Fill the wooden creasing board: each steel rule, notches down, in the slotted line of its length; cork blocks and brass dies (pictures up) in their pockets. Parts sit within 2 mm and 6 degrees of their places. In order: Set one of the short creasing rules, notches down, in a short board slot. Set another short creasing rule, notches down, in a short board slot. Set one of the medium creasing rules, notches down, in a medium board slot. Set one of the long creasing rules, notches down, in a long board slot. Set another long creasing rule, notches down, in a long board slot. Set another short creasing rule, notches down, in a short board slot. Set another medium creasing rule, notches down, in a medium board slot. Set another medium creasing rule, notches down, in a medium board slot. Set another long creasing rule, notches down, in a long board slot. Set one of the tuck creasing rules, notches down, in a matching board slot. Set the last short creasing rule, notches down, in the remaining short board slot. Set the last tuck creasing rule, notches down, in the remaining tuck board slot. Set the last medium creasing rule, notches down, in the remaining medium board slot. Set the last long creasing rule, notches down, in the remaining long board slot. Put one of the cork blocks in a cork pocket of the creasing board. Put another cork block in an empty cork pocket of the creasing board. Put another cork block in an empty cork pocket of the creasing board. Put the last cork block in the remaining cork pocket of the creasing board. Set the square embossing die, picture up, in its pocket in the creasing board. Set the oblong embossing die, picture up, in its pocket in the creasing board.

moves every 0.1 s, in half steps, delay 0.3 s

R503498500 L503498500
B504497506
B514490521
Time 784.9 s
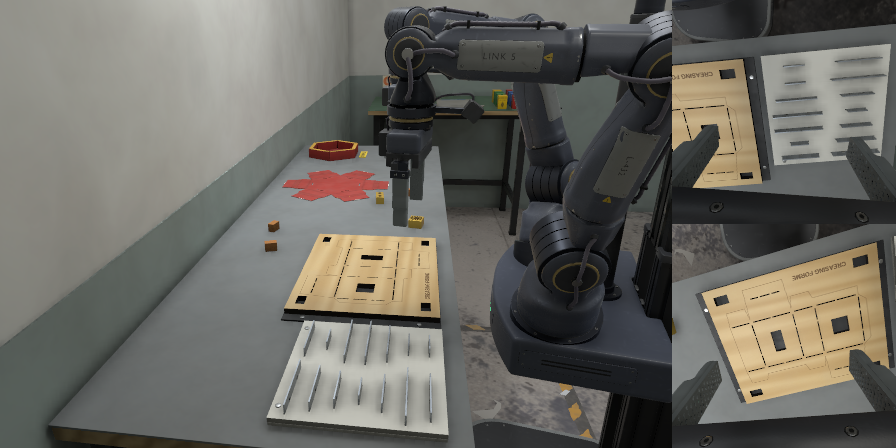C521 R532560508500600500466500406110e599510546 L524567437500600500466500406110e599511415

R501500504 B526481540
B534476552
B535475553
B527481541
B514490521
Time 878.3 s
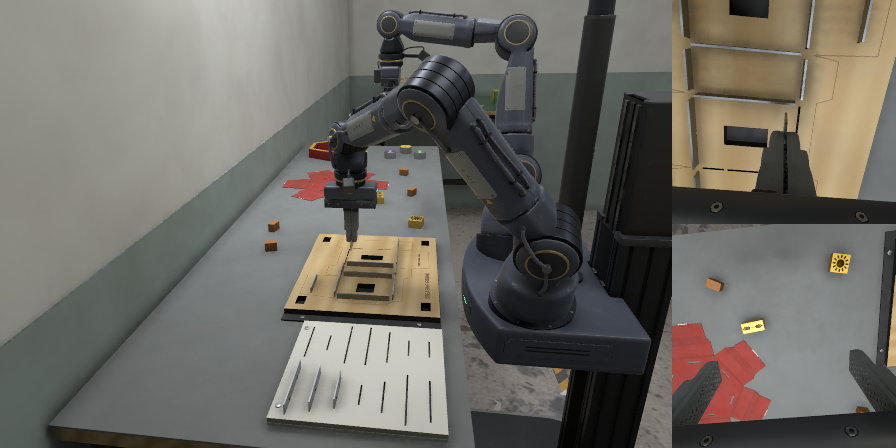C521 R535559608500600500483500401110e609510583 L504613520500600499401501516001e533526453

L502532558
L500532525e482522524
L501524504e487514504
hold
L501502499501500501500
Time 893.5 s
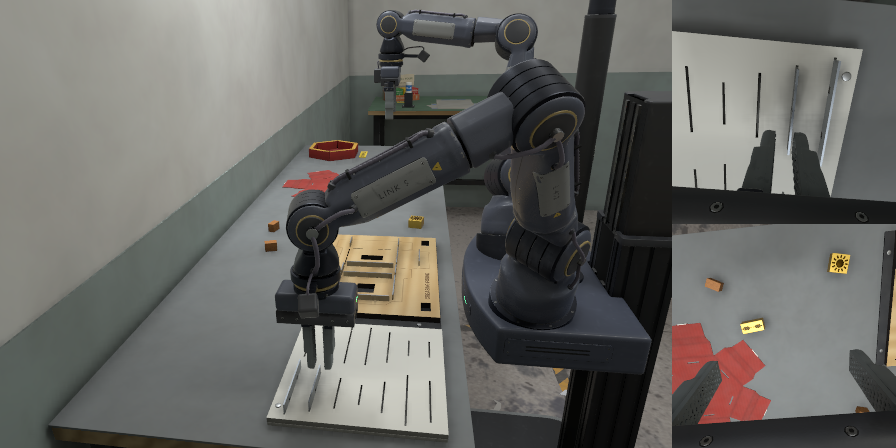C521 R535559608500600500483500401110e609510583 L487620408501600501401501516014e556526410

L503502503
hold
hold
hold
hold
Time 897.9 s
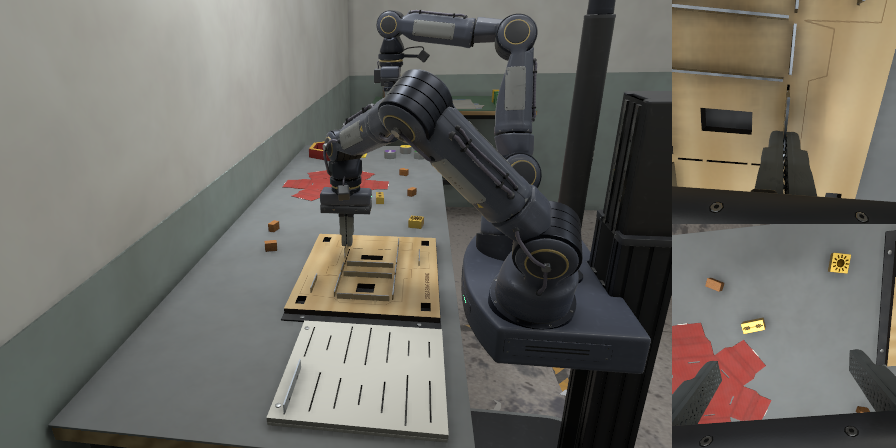C521 R535559608500600500483500401110e609510583 L501619522500600500401500516001e528530454

hold
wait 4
L501500496
L501502496
L501504496
L500508497
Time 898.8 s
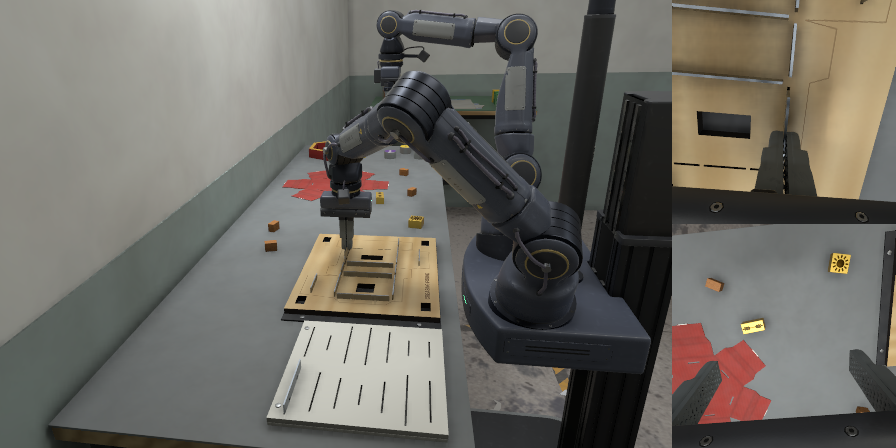C521 R535559608500600500483500401110e609510583 L501620521500600500401500516001e528530454

L501510499
L501512499
L501510499
L501510499
L501512499
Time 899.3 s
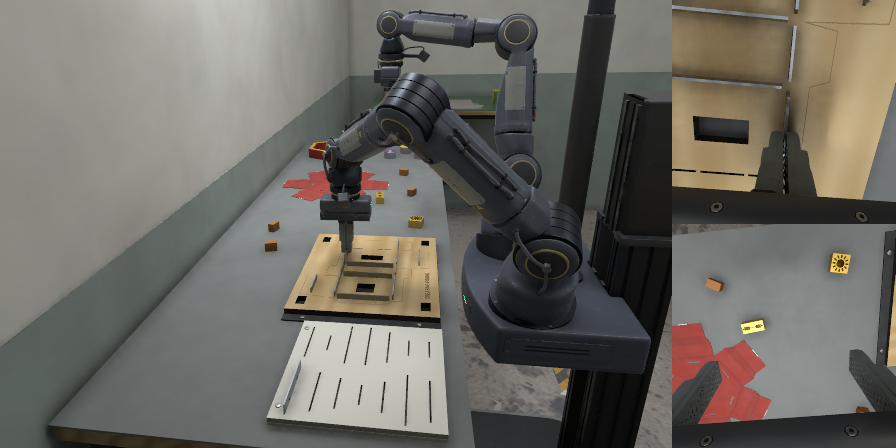C521 R535559608500600500483500401110e609510583 L501623521500600500401500516001e527531454

L501510499
hold
hold
L501498499
hold
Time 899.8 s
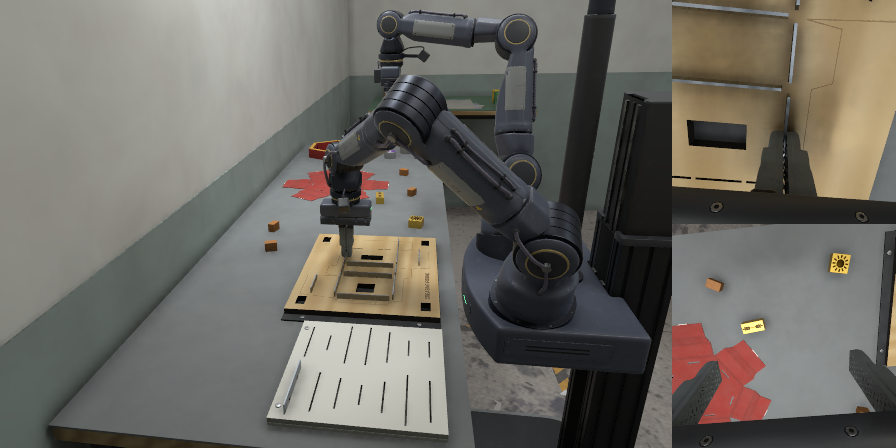C521 R535559608500600500483500401110e609510583 L501625521500600500401500516001e527532455

hold
hold
L501498499500500500513
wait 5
L501494499
L503478497
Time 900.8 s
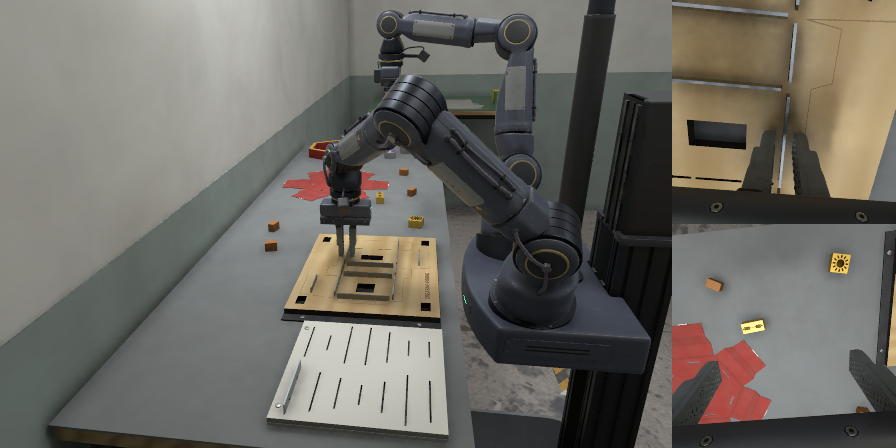C521 R535559608500600500483500401110e609510583 L501625521500600500401500516014e527532455

L500464483
L492458448
L483462411
L480476389
L477490383
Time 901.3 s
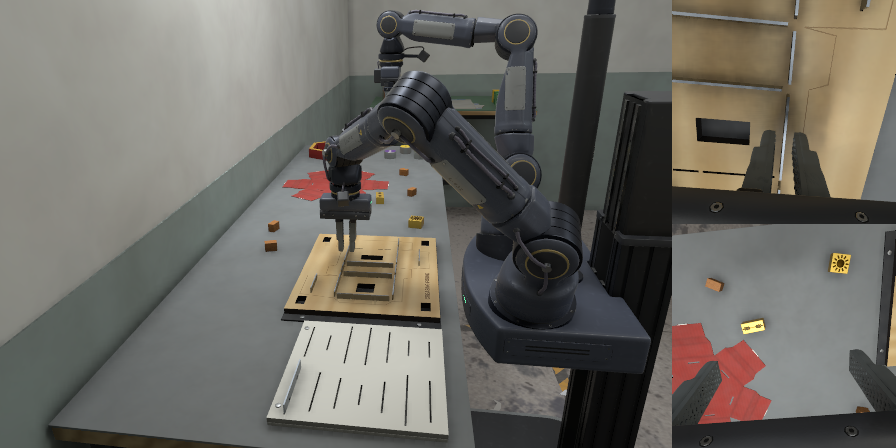C521 R535559608500600500483500401110e609510583 L500619517500600500401500516014e530529451

L478498382
L478500382
L478500382
L476498382
L478498382
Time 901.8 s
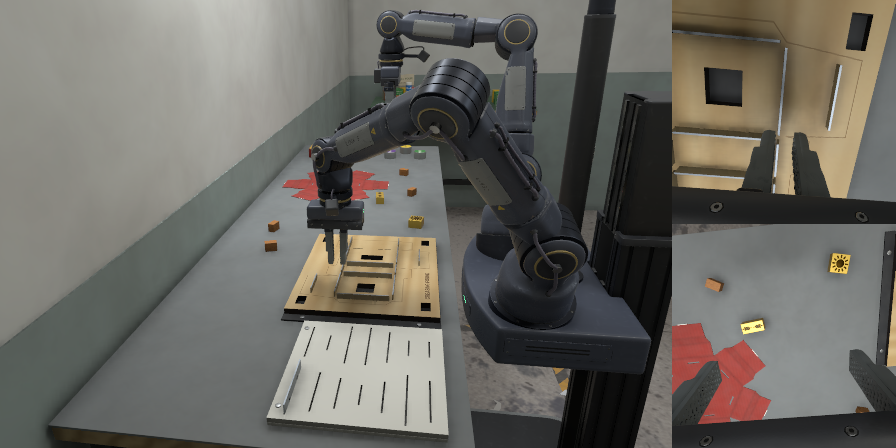C521 R535559608500600500483500401110e609510583 L495616488500600501401500516014e540524432

L478500382e532500456
L478500384
L478500382
L478498382
L477498380
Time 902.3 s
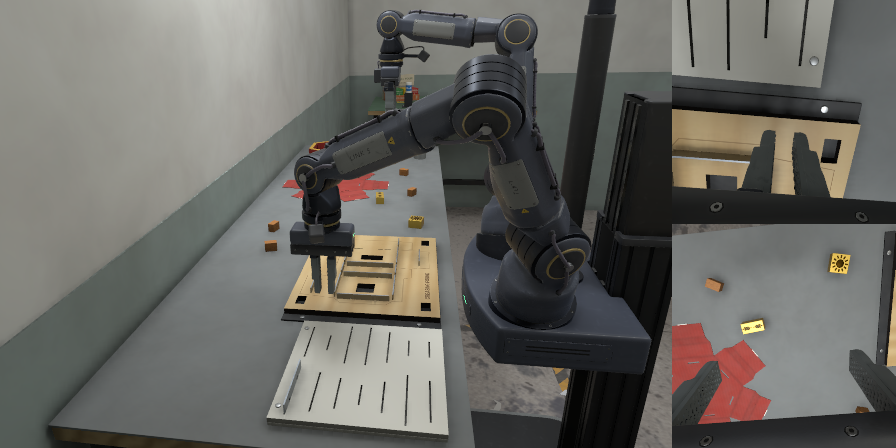C521 R535559608500600500483500401110e609510583 L488616457500600501401500516014e549523421

L477498383
L478500382
L478502384
L480508389499500501500
L484524410
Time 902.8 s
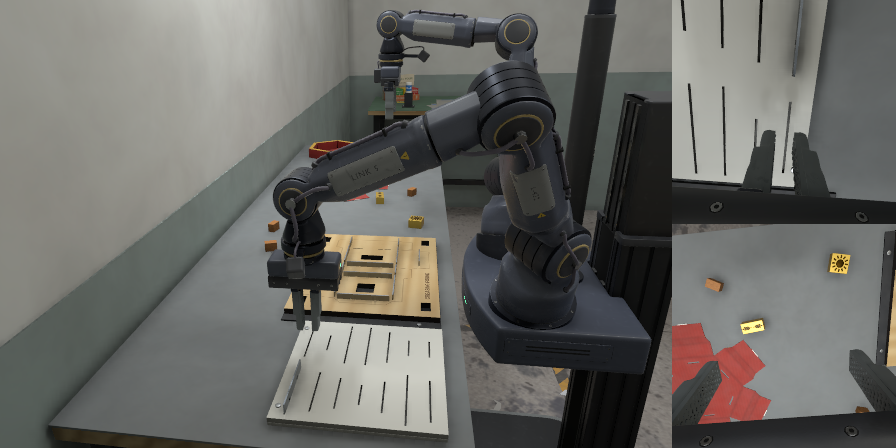C521 R535559608500600500483500401110e609510583 L482616427500600501401500516014e552525414

L489536437
L494536472
L498526493
hold
L501502501
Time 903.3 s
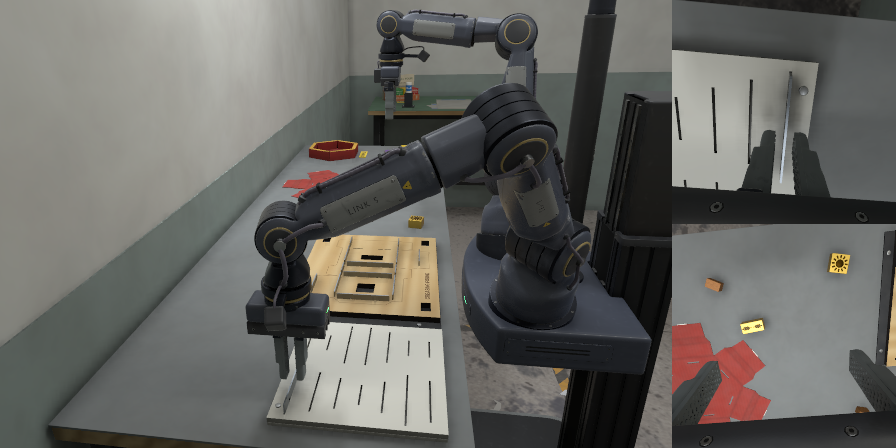C521 R535559608500600500483500401110e609510583 L478622407500600500401500516014e549531408

hold
hold
L503498500
hold
L504498501
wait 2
L501498501
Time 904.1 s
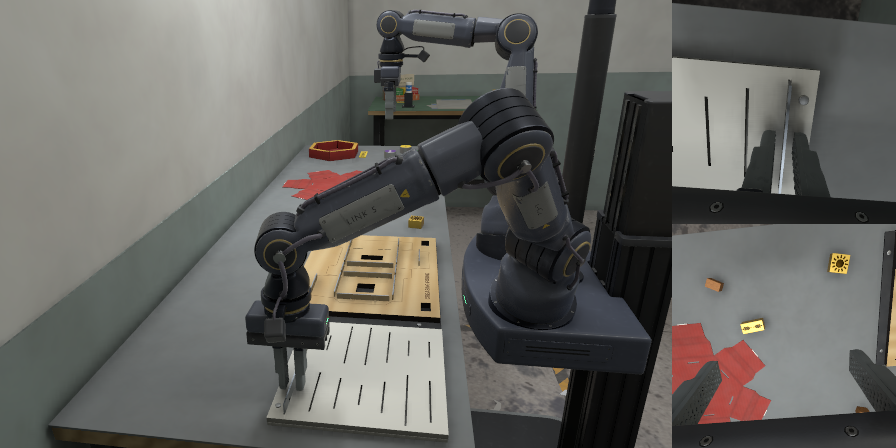C521 R535559608500600500483500401110e609510583 L478624407500600500401500517014e549532408

hold
L501498501500500500486
hold
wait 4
L503498500
L503486500
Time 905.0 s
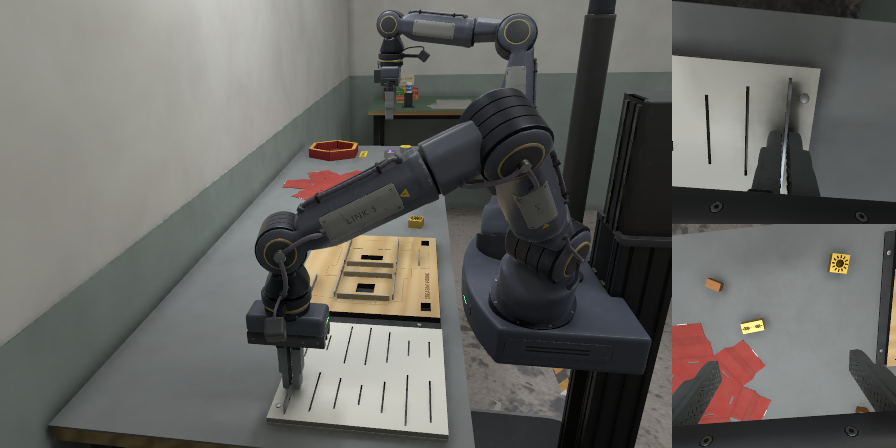C521 R535559608500600500483500401110e609510583 L478624407500600500401500516001e549532408

L504468501
L509448520500492500500e520482508
L515440545500480500500
L522454572500470500500
L531474594500466500500
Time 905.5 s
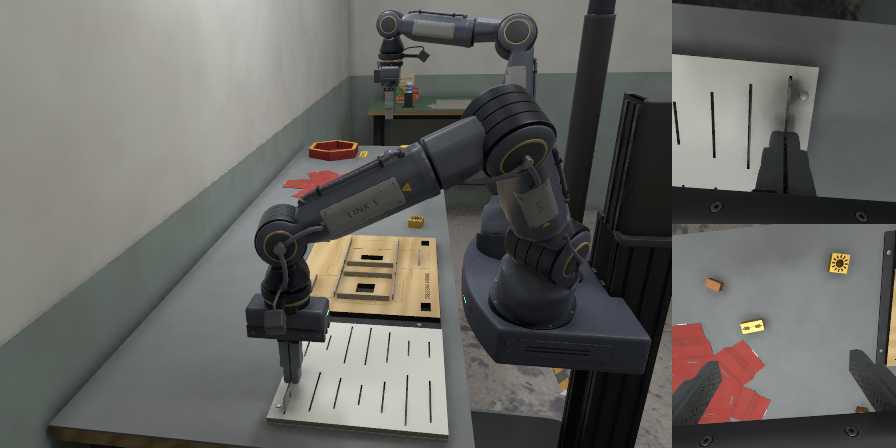C521 R535559608500600500483500401110e609510583 L479619409500600500401500515001e551530409

L537490606500464500500
L537496608500462500500
L536498607501462501500
L534498608501460501500
L536498607501460499500
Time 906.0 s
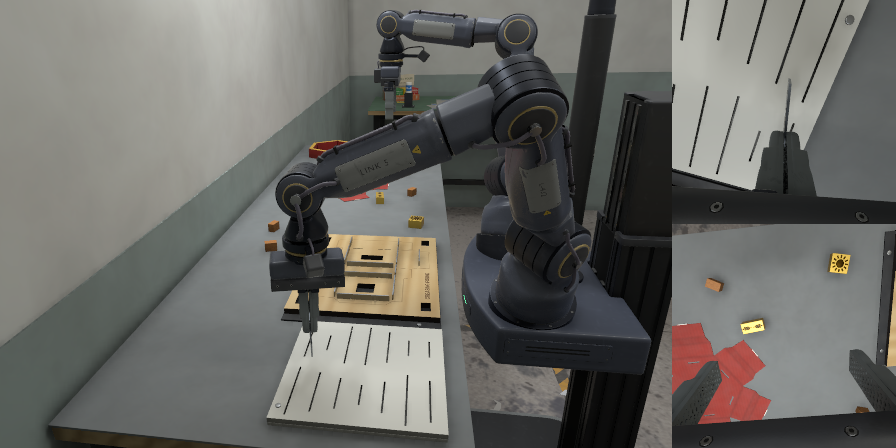C521 R535559608500600500483500401110e609510583 L486612432500600499401500485001e556522417

L536498607501462499500
L536500607501462499500
L536498607501462501500
L537498606500462500500
L537498608500460500500
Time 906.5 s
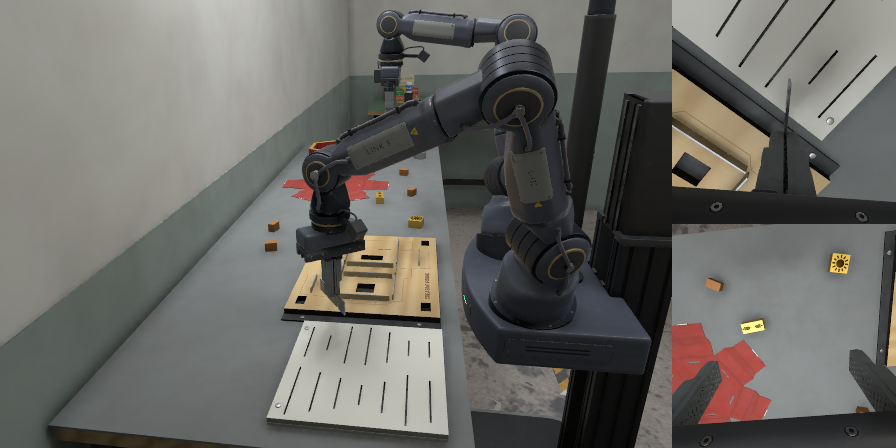C521 R535559608500600500483500401110e609510583 L495612460500600500412500452001e555518424

L536500607501460499500
L534500603503462500500e467504537
L537498606501462501500
L537498606500462500500
L536498607501460499500
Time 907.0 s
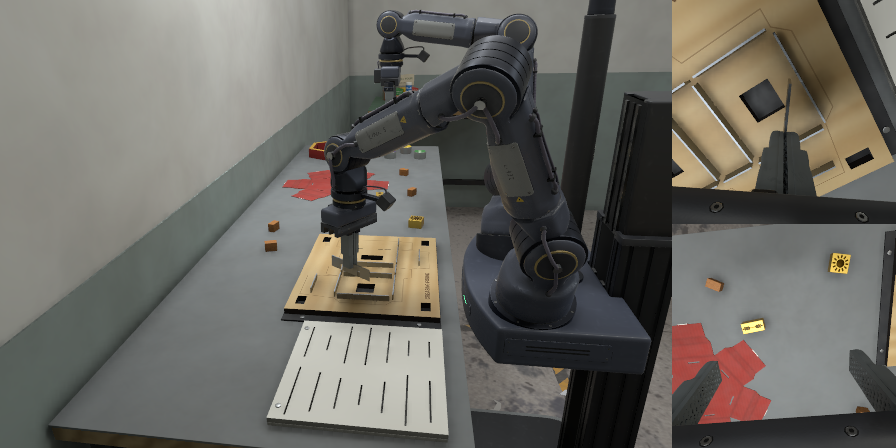C521 R535559608500600500483500401110e609510583 L504612487500600500433500425001e549518434

L536500607501460499500
L534502603501462501500
L536504604501462501500
L533516593501464501500
L524528570500470500500
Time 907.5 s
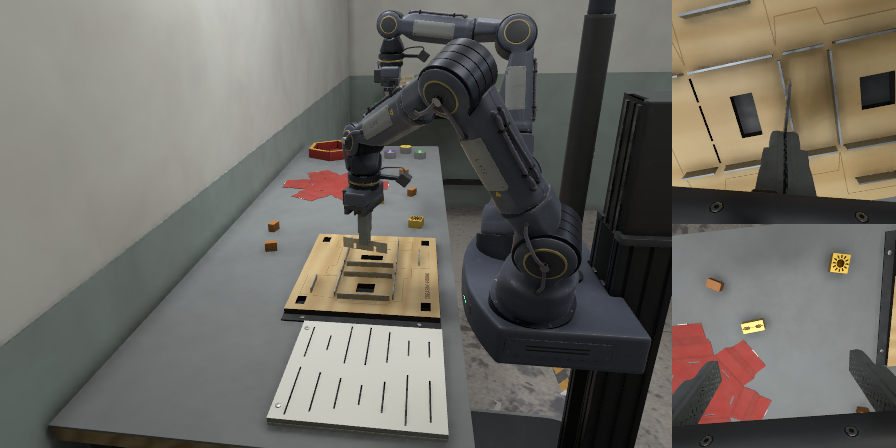C521 R535559608500600500483500401110e609510583 L513613515500600499462499407001e542519451

L515534542501480499500
L507528515
L503518500
hold
L500500497
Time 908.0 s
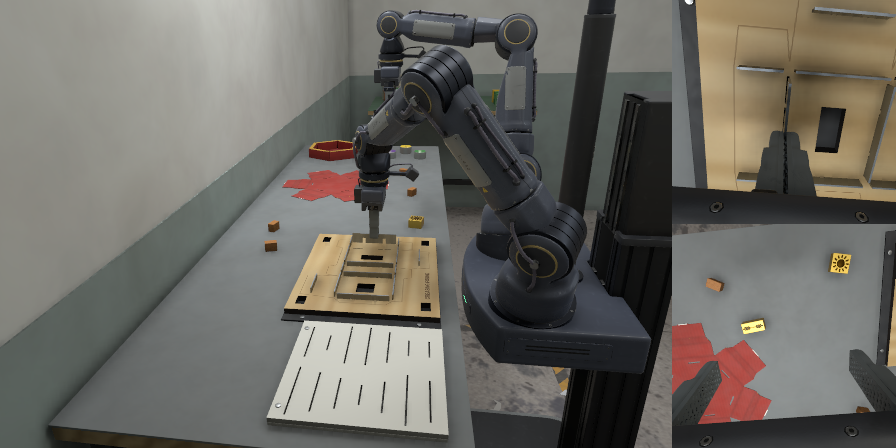C521 R535559608500600500483500401110e609510583 L518619531500600499484499401001e538522466

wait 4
L500498497
hold
hold
hold
L500500497
L500502497
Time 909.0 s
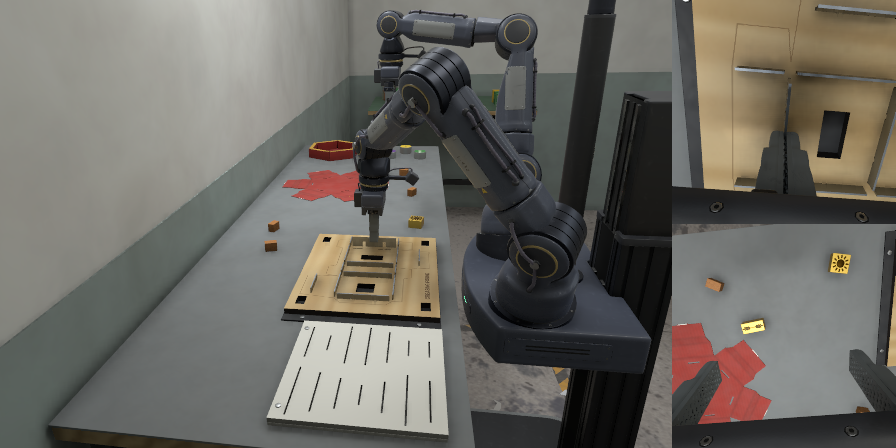C521 R535559608500600500483500401110e609510583 L518620530500600500483500401001e538522465

L500506497e493506499
L501508499e493506499
L501510499e493506502
L501510499
L501510499
L503510497
L503510497
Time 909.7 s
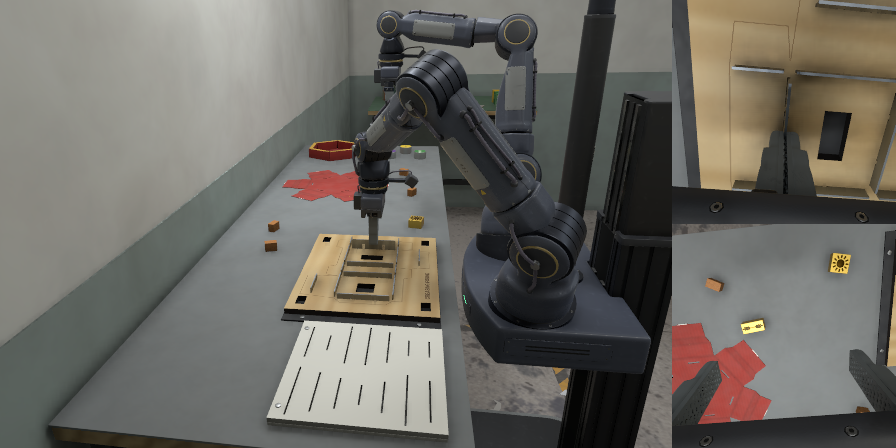C521 R535559608500600500483500401110e609510583 L518622530500600500483500401001e536524466

L501508499
hold
L501502499
hold
hold
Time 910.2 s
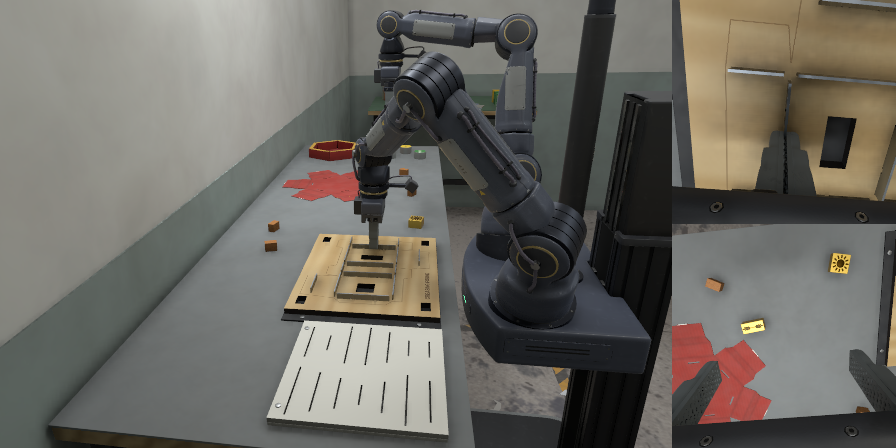C521 R535559608500600500483500401110e609510583 L518625530500600500483500401001e536524467

L501498499
hold
hold
hold
L501500499500500500513
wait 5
L503494497
L503480497501500501500
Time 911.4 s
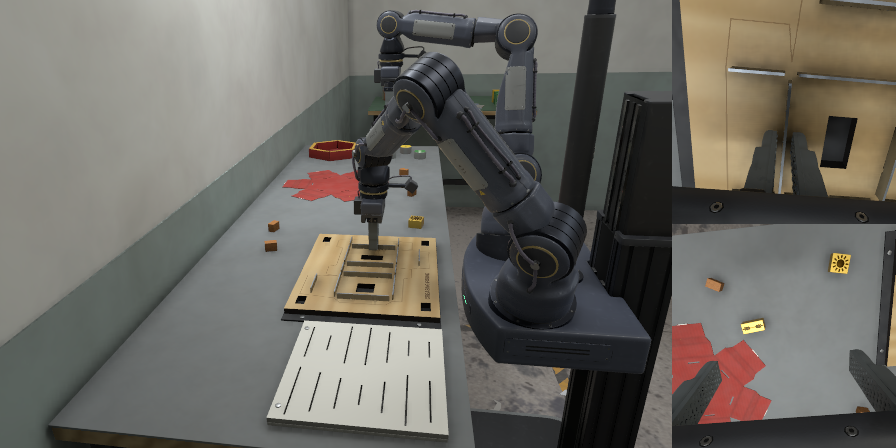C521 R535559608500600500483500401110e609510583 L517625530500600500483500401014e536524467

L492468500500498503522
L460458506501492504500
L428462511502488507500
L405474514500486508500
L394488517500484508500
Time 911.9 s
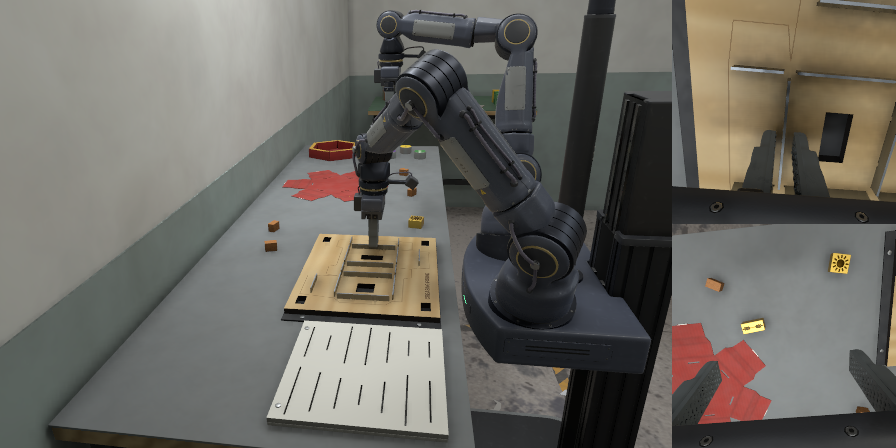C521 R535559608500600500483500401110e609510583 L516620531499600500484500401014e537523466

L390496519500484508500
L389498517502484510500
L390498519502484510500
L389498517500482511500e461556540
L391500517499484510500
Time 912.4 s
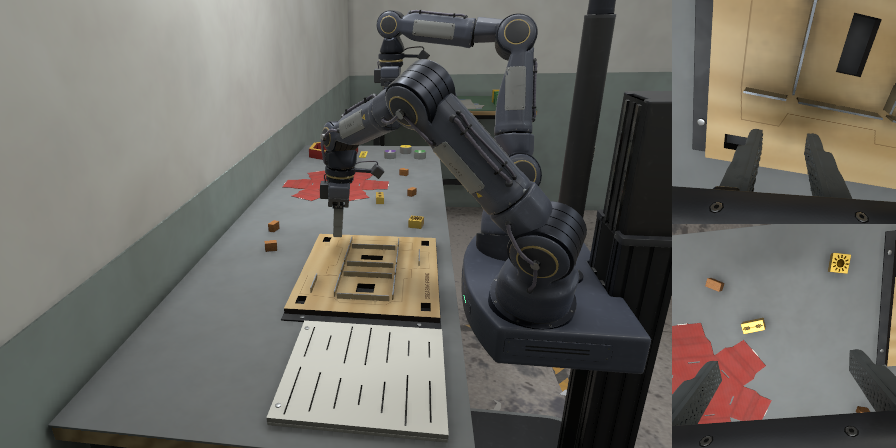C521 R535559608500600500483500401110e609510583 L491616535493600500498499400036e530530473

L396504516500486508500
L410508516500488508500
L428512511499490507500
L458516506500492506500
L482516502
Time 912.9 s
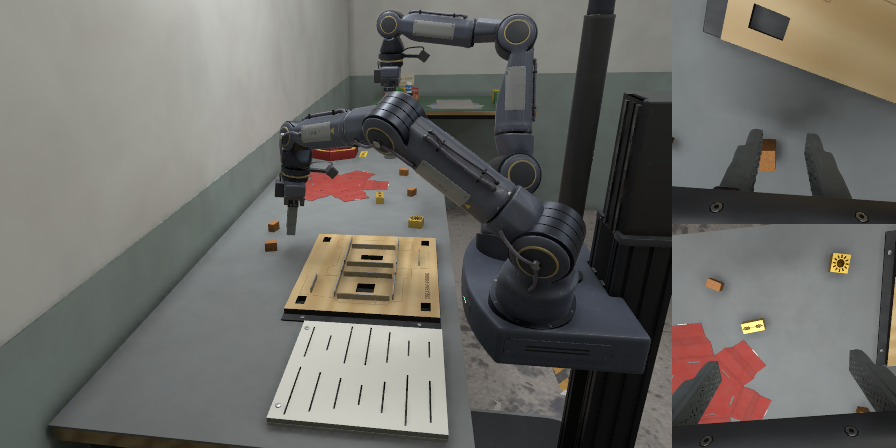C521 R535559608500600500483500401110e609510583 L462616540486599498512500401036e521547485

L496508499
hold
hold
L501510499
L500522497
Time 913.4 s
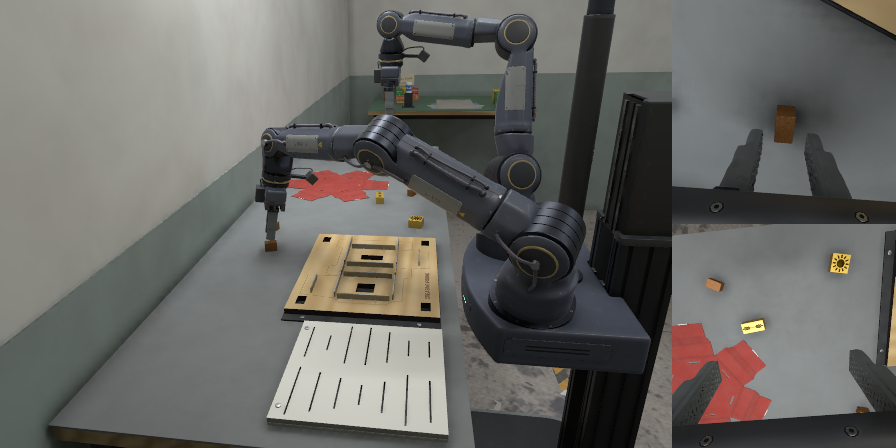C521 R535559608500600500483500401110e609510583 L454620542483598497516500401036e520553489

L500528497
L501522499
L504512499
L503502497
hold
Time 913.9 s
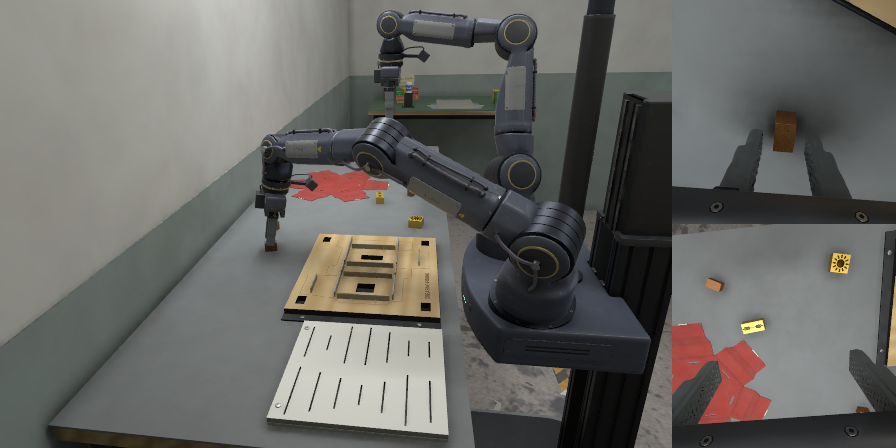C521 R535559608500600500483500401110e609510583 L454625542483598497516500401036e519554489

L501498499500500500464
L501498499
hold
hold
hold
hold
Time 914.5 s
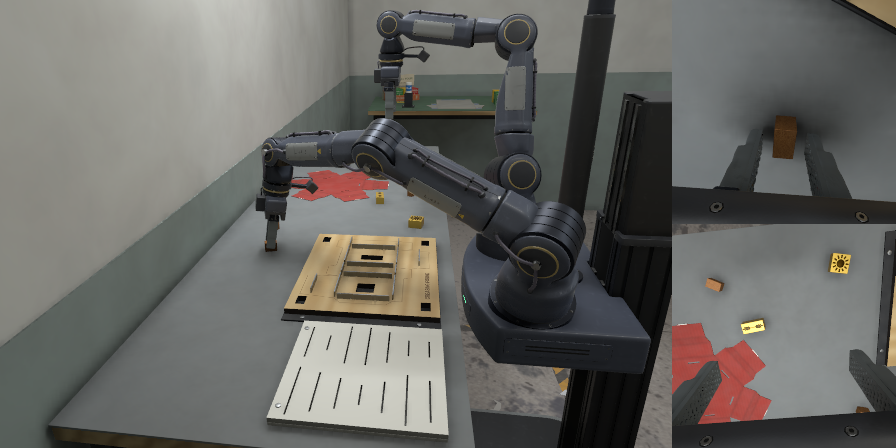C521 R535559608500600500483500401110e609510583 L454625542483598497516500401023e519554489

L501496499
L501482499
L503466494500498500500
L508448480500484500500
L514442460500470500500
L520452439500464500500
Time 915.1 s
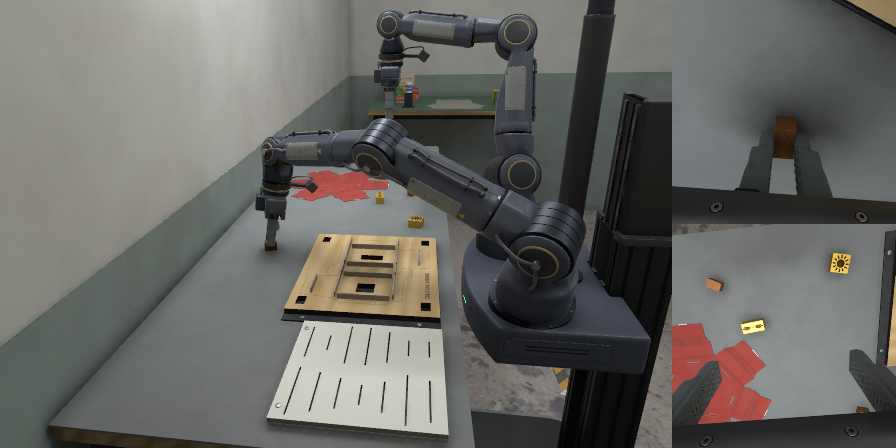C521 R535559608500600500483500401110e609510583 L454623542483598497517500401017e519553489

L524468423500462500500
L528486419500462500500
L530492418500460500500
L530498418500460500500
L528498416500462500500e518464447
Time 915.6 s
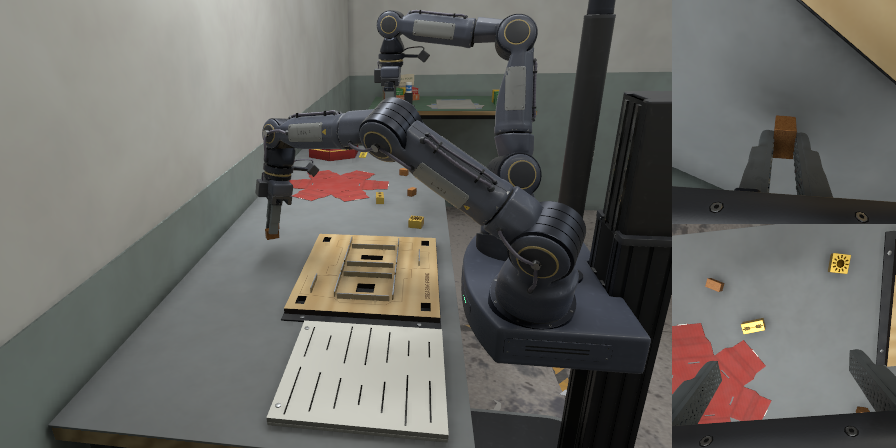C521 R535559608500600500483500401110e609510583 L459612527484598492546500411017e524540478

L530498415500462500500
L528498416500462500500
L528498419499462499500
L530498418499460499500
L528500416500460500500
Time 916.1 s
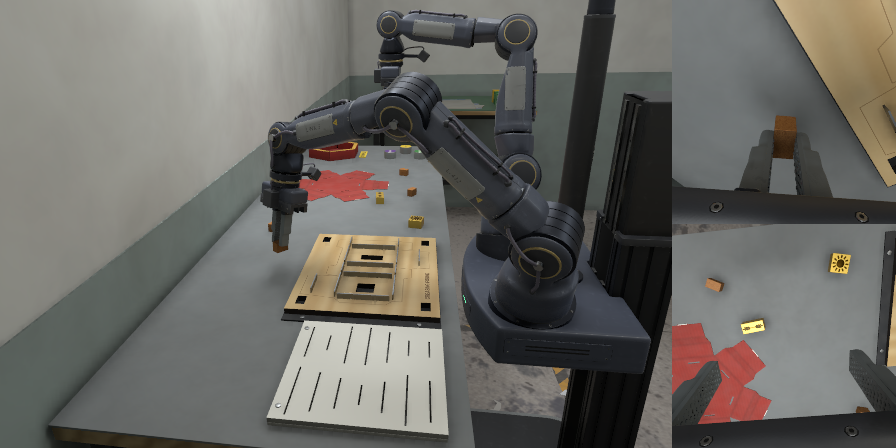C521 R535559608500600500483500401110e609510583 L465612508487598488571500429017e530529465

L530500418500462500500
L530502418501462499500
L530506420500462500500
L526518427500464500500
L523528439500466500500
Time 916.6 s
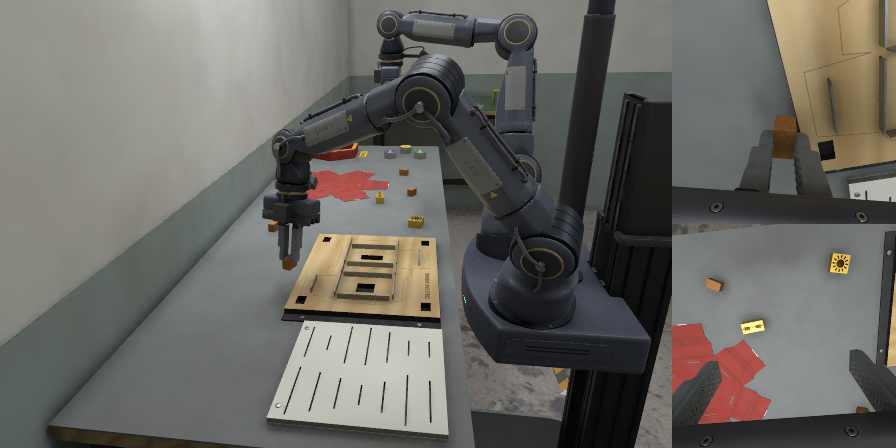C521 R535559608500600500483500401110e609510583 L472612486492598484591500458017e537522455

L514530463500478500500
L507526487
L501516499
hold
L500500500500500500500
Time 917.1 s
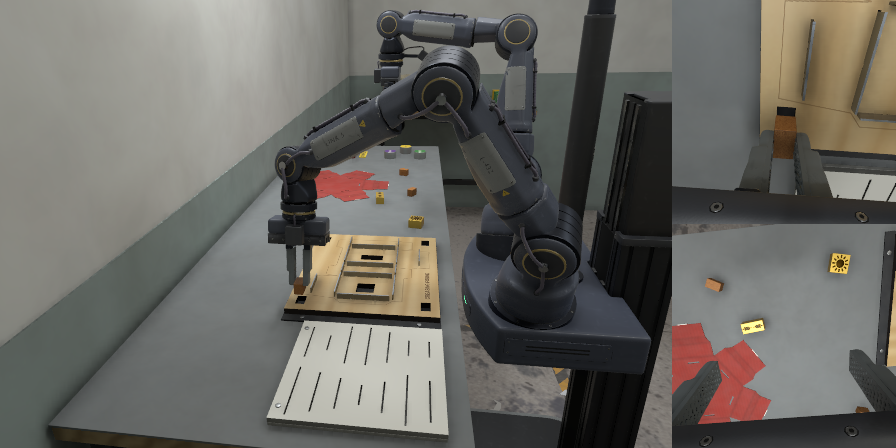C521 R535559608500600500483500401110e609510583 L477618472497598483599500484017e539521451

hold
hold
L503500500
L503502500
L503506500
L501510499
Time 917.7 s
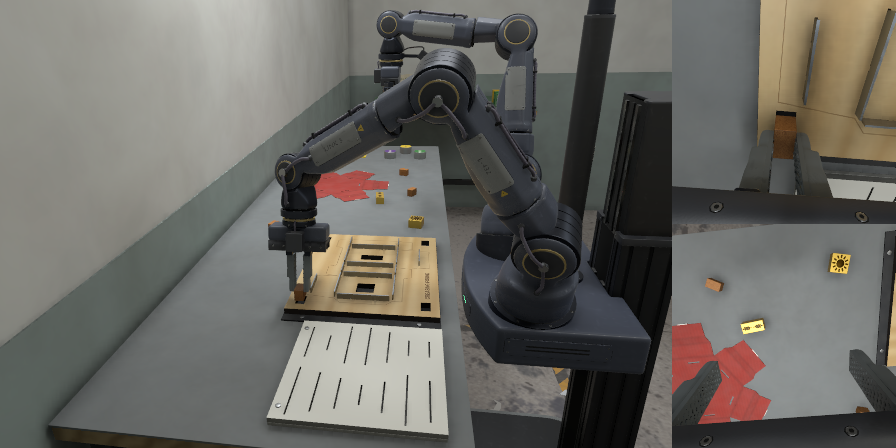C521 R535559608500600500483500401110e609510583 L477620472497598482599500484017e538522451

L501512499
L501512499e490508496
L503510500
L503510500
L501510499
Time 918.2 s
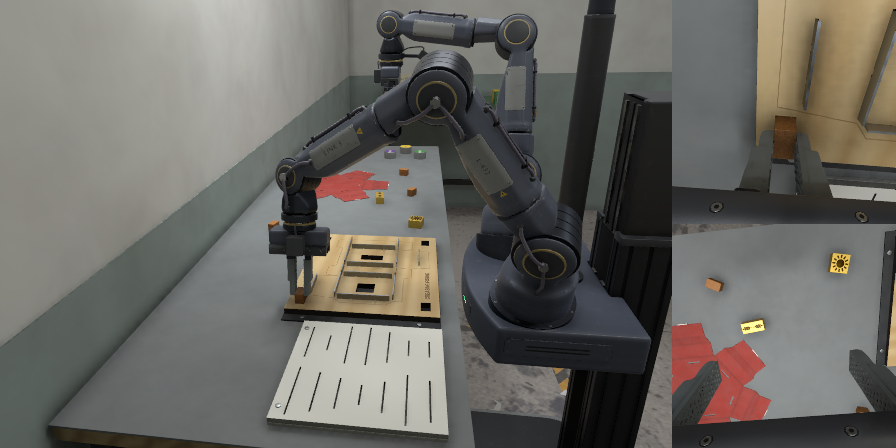C521 R535559608500600500483500401110e609510583 L477623472497598482599500484017e537523451

L501508499
hold
hold
L501502499500500500513
hold
hold
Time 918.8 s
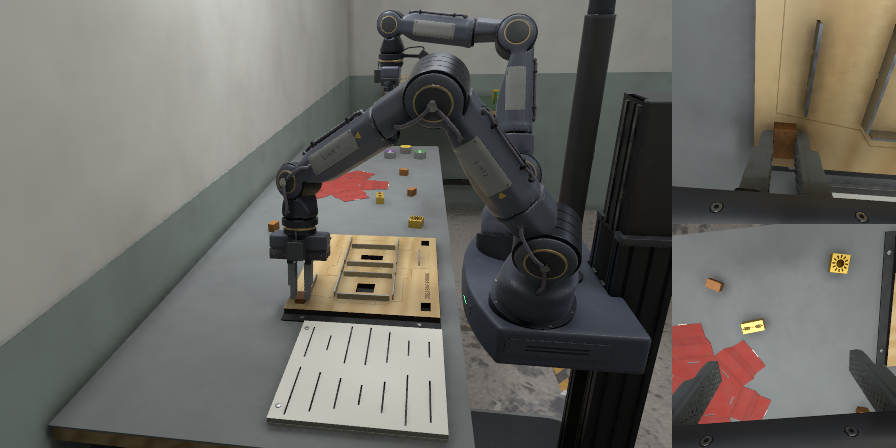C521 R535559608500600500483500401110e609510583 L477624472497598482599500484017e536523451

hold
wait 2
R506506503500502500460 L503488500
R510518510500506500460 L501470499
R519538521500510500460 L501446490503500500500
R527562535500516500500 L502422475504500499500
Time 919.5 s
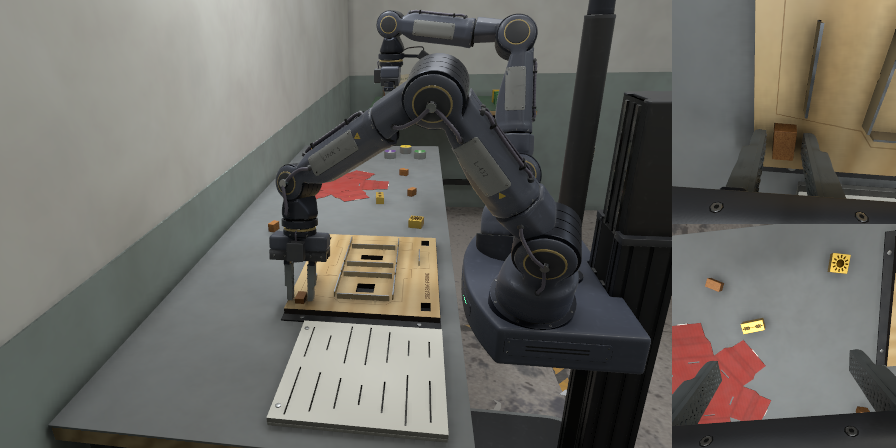C521 R535560608500600500482500402110e609510583 L477624472497598482599500484030e536523451

R533580546500522500460 L503414450507500498500
R536588552501526501466 L504424424507500498500
R535588550501524501500 L504446404507500498500
R538592553501524501500 L504460390507500498500
R536592552500524500500 L505470385507500498500
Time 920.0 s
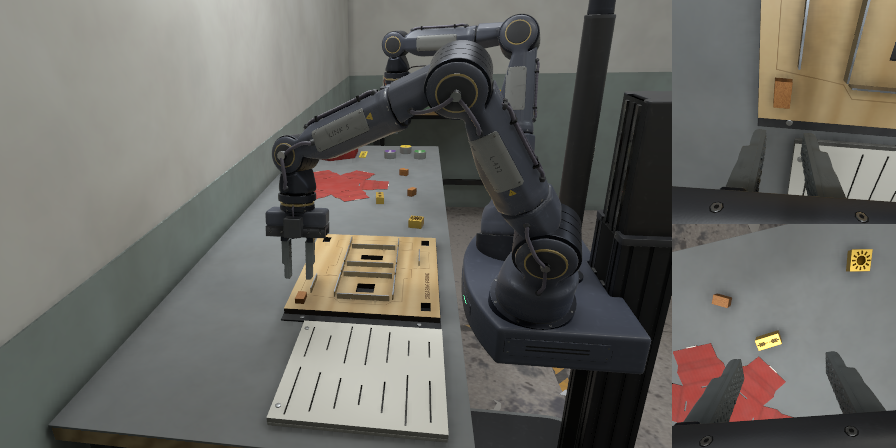C521 R542576617500600500467500405065e612510583 L478607463498599487599500483030e545518443

R538592553500526500500 L505472383506500500500
R536590552500526500500 L505472385506500500500
R538590550501524501500 L505472388507500498500
R533586546501522501500 L505474388507500498500
R529578539501520501500 L504474384506500500500
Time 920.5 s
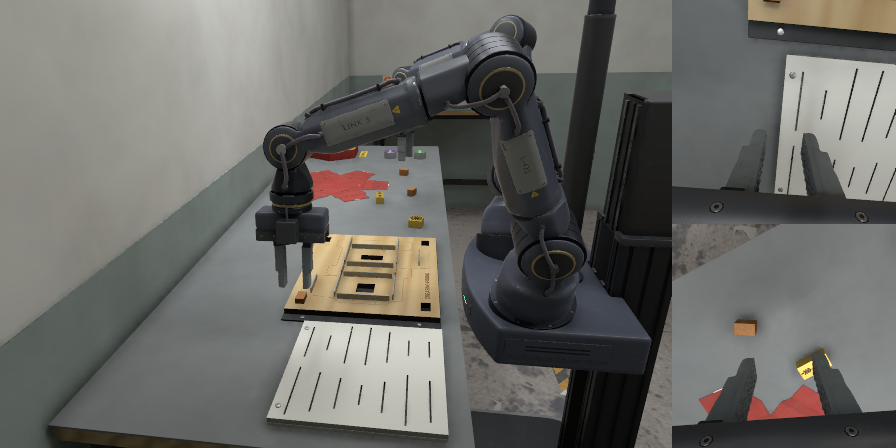C521 R551601631500600499447500415048e605511585 L478598434499600493599500483030e554516432

R519560527500516500500 L504474392504502499500
R512542514500510500500 L506476402504502499500
R506522506 L505482426504500499500
R503510500503502500500 L503488448
L502494472
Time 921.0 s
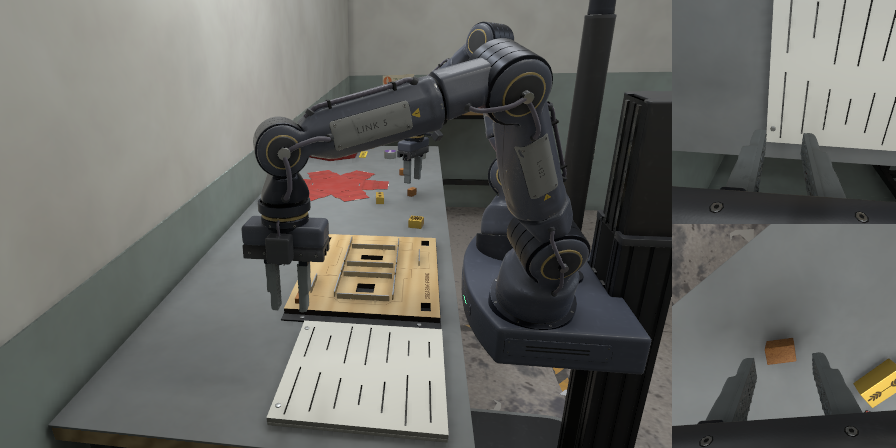C521 R557620640500600499434499425048e593513589 L479591404500600499598500482030e554518426

R500498500500500500500
R503498500
L501498501
hold
hold
